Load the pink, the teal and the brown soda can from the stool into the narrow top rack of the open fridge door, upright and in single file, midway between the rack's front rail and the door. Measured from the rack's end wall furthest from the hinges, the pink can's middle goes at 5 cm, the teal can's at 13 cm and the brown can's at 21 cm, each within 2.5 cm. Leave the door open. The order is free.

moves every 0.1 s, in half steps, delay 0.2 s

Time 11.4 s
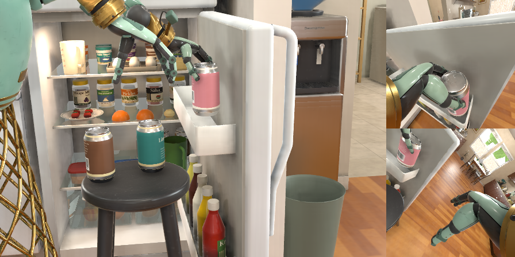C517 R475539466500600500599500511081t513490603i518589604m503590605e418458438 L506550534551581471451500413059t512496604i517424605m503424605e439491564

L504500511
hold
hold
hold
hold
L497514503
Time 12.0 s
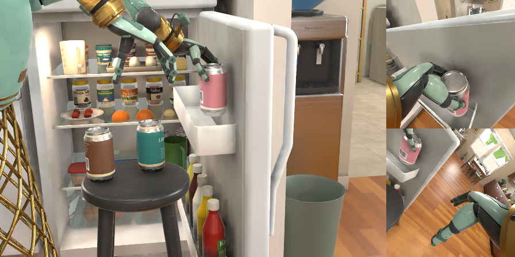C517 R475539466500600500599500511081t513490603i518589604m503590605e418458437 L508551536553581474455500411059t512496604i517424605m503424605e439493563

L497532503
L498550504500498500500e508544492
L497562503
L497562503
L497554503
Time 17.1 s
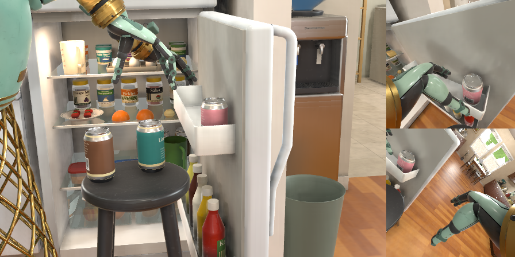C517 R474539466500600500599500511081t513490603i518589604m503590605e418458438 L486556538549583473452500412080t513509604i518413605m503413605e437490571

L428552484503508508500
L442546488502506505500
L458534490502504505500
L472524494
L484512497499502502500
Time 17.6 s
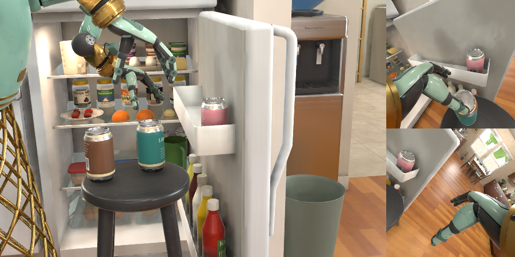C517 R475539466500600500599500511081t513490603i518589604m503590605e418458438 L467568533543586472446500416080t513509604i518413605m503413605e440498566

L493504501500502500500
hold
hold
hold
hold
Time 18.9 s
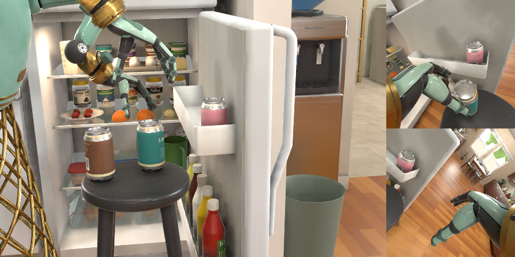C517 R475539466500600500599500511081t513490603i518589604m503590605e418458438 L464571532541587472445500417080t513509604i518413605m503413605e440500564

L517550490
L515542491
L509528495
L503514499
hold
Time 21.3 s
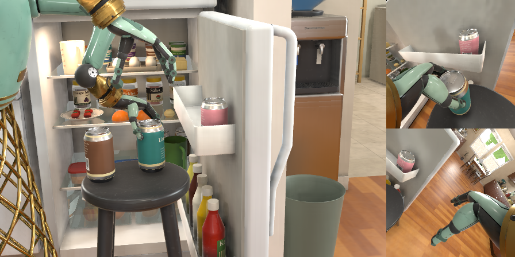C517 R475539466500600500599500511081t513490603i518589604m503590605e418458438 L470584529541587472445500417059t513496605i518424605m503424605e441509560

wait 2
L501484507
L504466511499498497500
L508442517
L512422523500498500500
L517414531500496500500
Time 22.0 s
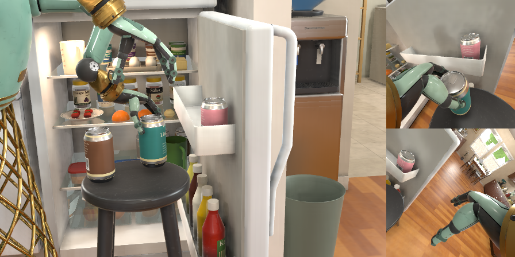C517 R475539466499600500599501511081t513490603i518589604m503590605e418458438 L471577531542586472445500416059t512496604i518425605m503425605e441504563

L521414536501494498500t504475497
L527420543501494498500e472448544
L535428550500494500500e468460547
L545448561500492500500
L555470564501490498500
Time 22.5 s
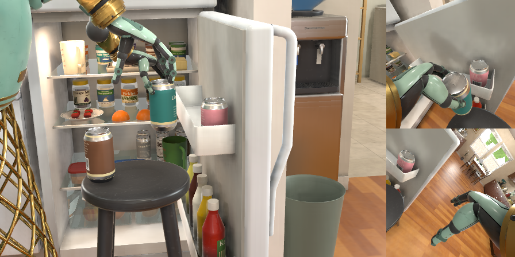C517 R475539466500600500599500511081t513490603i518589604m503590605e418458438 L479555542543587475450500414058t513496604i518424605m503425605e434487575

L565486555501492498500
L572492540501494498500
L569498526501494498500
L561500516
L544498509
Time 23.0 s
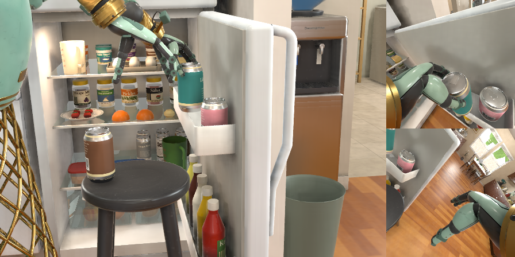C517 R475539466500600500599500511081t513490603i518589604m503590605e418458438 L498551556544587478456499410058t513496604i518424605m503425605e433487578

L529498504
L513500501
hold
hold
hold
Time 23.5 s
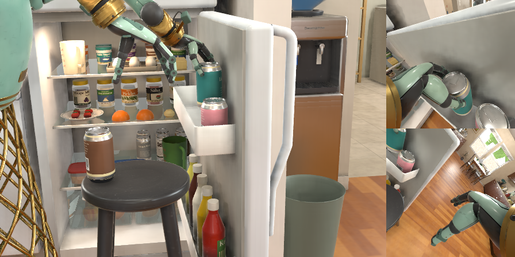C517 R475539466500600500599500511081t513490603i518589604m503590605e418458437 L506551557545587478456500410058t513496604i518424605m503425605e435489575

hold
L496498498i498517499m501508499
L495498498
hold
hold
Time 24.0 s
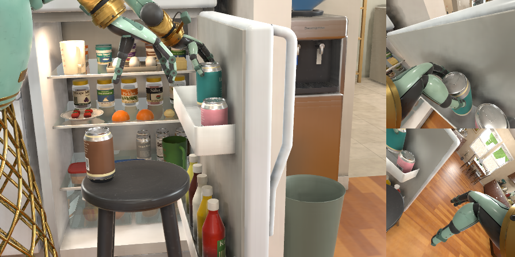C517 R475539466500600500599500511081t513490603i518589604m503590605e418458438 L506552557545587478456500410058t513496604i517424605m503425605e435490575

hold
L496512500
L496528500
L495546502
L495558502
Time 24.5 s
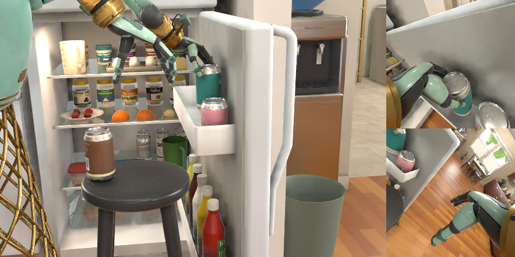C517 R475539466500600500599500511081t513490603i518589604m503590605e418458438 L505555556545587478456500410058t513496604i517424605m503425605e436491575

L496558500
L493548501
L493534501t501475498
L495522502500498500500
L496510500
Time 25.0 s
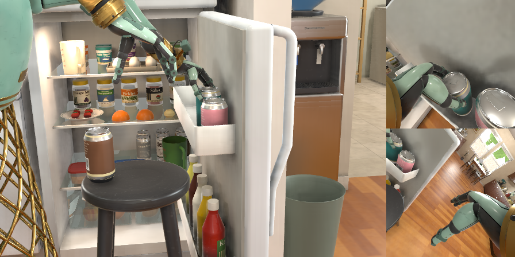C517 R475539466500600500599500511081t513490603i518589604m503590605e418458438 L505569557545586478456500410058t513496604i517424605m503425605e438500573

L496500500
hold
hold
Lt501481499i500512500m501506500
L496500500t500494500i500504500m500502500
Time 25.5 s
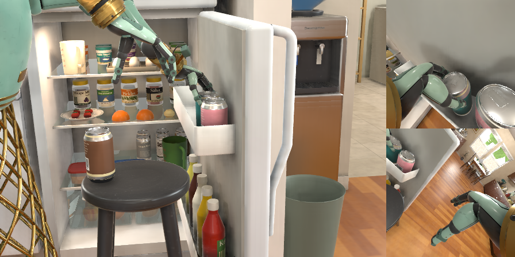C517 R475539466500600500599500511081t513490603i518589604m503590605e418458438 L505571557545587479457500410059t513496605i517424605m503425605e438501572

Lt500501500i500499500m500499500
Lt500502500i499498500m500498500
Lt500503500i499497500m500497500
L497500501t500504500i500496500m500496500
Lt500504500i500496500m500495500
hold
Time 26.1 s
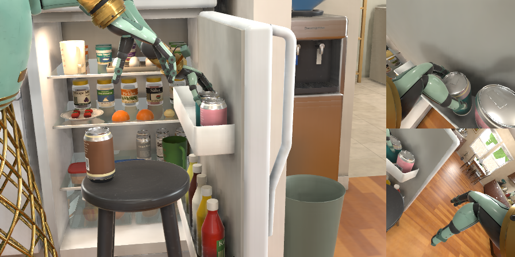C517 R475539466500600500599500511081t513490603i518589604m503590605e418458438 L505571557545587478457500410067t513500605i517420605m503422605e438502572

Li500499500m501498500
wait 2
L489482506t500505499i500495500m500494500
L478462510
L467442512498502499500e479462537
L458428512498506499500t500502500
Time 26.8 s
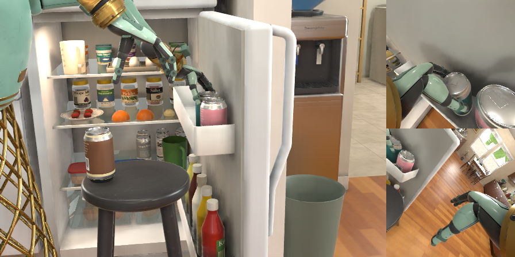C517 R475539466500600500599500511081t513490603i518589604m503590605e418458438 L504568557545587479457500410078t513505604i517414605m503415605e437498574

L449440502500518500500
L445460487498530499500
L451478476498534499500
L456492472498536499500
L457496473497536501500
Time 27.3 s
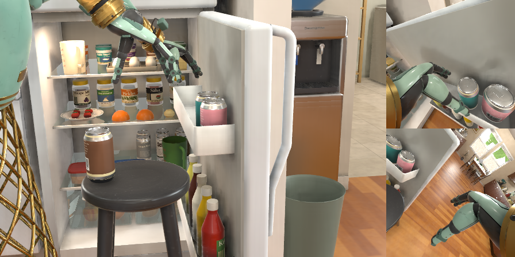C517 R474539466500600500599500511081t513490603i518589604m503590605e418458438 L491553556542586470443499418080t512509604i517413605m503413605e427487586

L457496473497536501500
L458500471498536499500
L456504470496536498500
L456508472496534498500
L458512471497534501500
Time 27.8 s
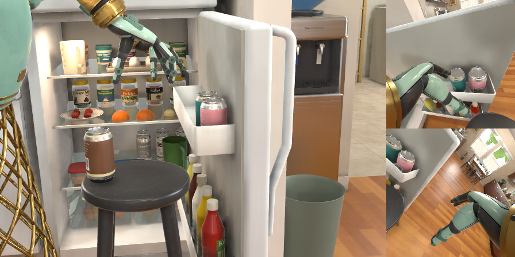C517 R475539466500600500599500511081t513490603i518589604m503590605e418458438 L480553548530585456418499443080t512508604i517413605m503413605e421487594

L460514472497536501500
L458516471498536499500
L458518471498536499500
L458522471496536500500
L459522469496534498500
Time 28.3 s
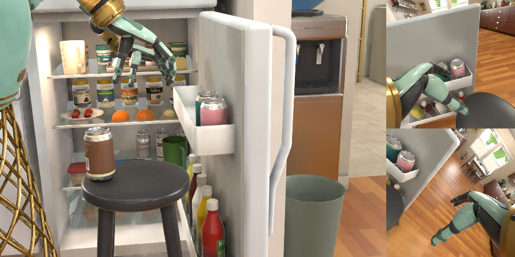C517 R475539466500600500599500511081t513490603i518589604m503590605e418458438 L468556539513584447404499474080t512508604i517413605m503413605e417491598

L461524470498534499500
L461524470498536499500
L459526469498536499500
L458528471497534501500
L460526472497534501500
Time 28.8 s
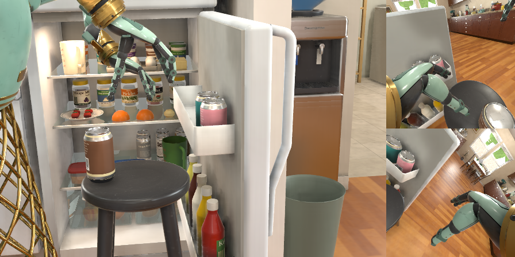C517 R475539466500600500599500511081t513490603i518589604m503590605e418458438 L456563531495582443400499508080t512508604i517413605m503413605e418497599

L464524473498532499500
L467522475498528499500
L476518481498520499500
L483512488498512499500
hold
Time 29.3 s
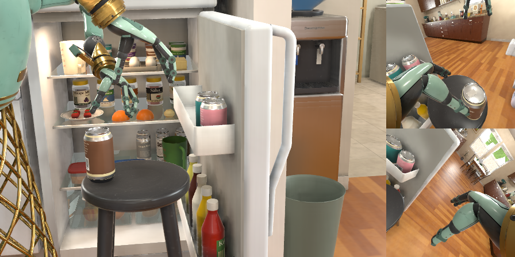C517 R475539466500600500599500511081t513490603i518589604m503590605e418458438 L446570523479581446407500536080t512508604i517413605m503413605e421503598

L496500498500502500500
hold
hold
hold
hold
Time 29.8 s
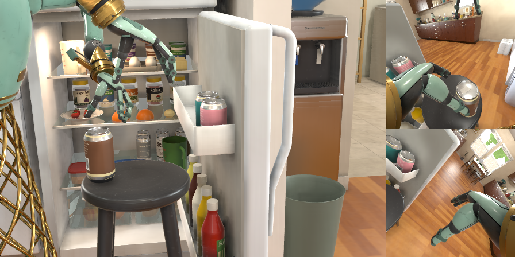C517 R475539466500600500599500511081t513490603i518589604m503590605e418458438 L445571522477581446408500540080t512508604i517413605m503413605e421504597

hold
L500500500
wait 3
L493514490
L489532480
L487544475
L486546472
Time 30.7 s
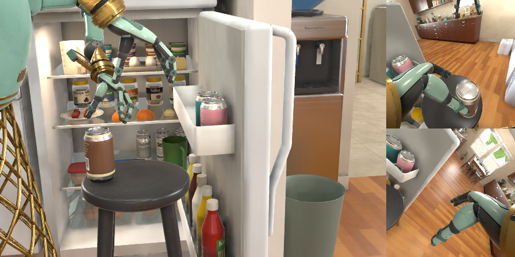C517 R475539466500600500599500511081t513490603i518589604m503590605e418458438 L444573521477581446408500540080t512508604i517413605m503413605e423507596

L486540476
L490530483500498500500
L493516490e499520497
L496504498500500500500
hold
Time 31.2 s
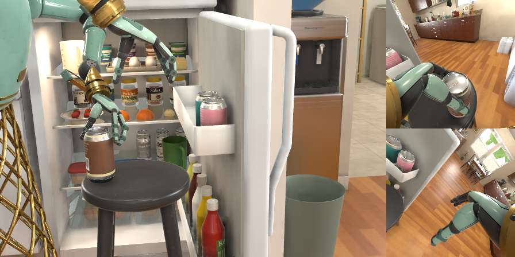C517 R475539466500600500599500511081t513490603i518589604m503590605e418458438 L442584515477581446408500540080t512508604i517413605m503413605e425518592

hold
hold
Lt500495500i500504500m500506500
Li500504500
Lt500494500i500503500m500506500
Lt500495500i501497499m500506500
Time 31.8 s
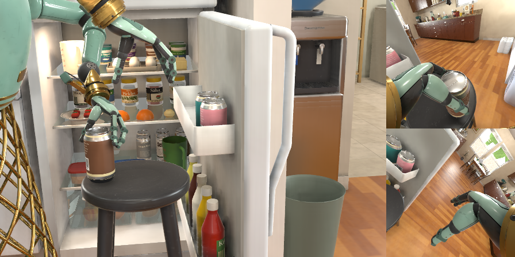C517 R475539466500600500599500511081t513490603i518589604m503590605e418458438 L442584515477581446408500540074t512504604i517418606m503417605e424518592

Lt500494500i501494498m500506500
Lt500494500m500505500
Lt500499500m500505500
Lt500498500m500501500
Lt501489500i500502500m500503500
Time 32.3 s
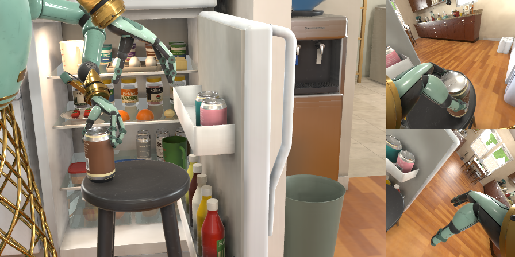C517 R475539466500600500599500511081t513490603i518589604m503590605e418458438 L442584515477581446408500540066t513499604i518417606m503424605e424518592

Lt501479500i499508502m500506500
Lt501473498i499512502m500509499
Lt501475498
Li500509501m501511499
hold
Lt500476497
Lm500511499
hold
